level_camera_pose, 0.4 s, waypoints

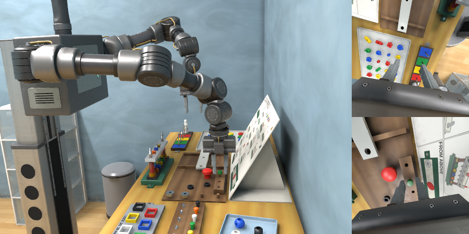R 130 459 1095, 0 100 0, 99 0 -17, 27. L 64 321 1481, 1 100 0, -98 1 18, 54. Base. Camera 502, -1 23 97, 100 6 0
R533615524500600500599500483027 L516580620501600500402501518054 B500500500

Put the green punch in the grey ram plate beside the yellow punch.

R533615524500600500599500484000 L516580620500600500402500519054
